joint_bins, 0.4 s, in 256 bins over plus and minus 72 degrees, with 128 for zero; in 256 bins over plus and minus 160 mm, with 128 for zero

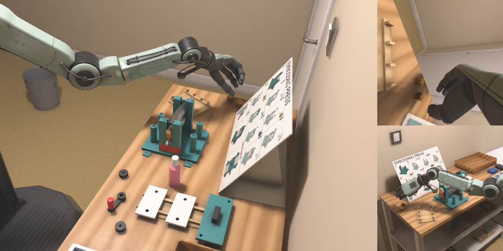R joints -32 46 59 16 -50 -77, 785 474 93, 70 1 -71, 1 100 2, 40, tips 28 28 149, 27 85 150, 5 88 150, -15 77 136. Torso joints 564. Camera 938 -666 774, -22 76 -61, 95 31 5

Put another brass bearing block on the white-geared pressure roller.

129 135 107 136 138 114 89 128 128 128 128 128 128 128 128 128 128 132 131 128
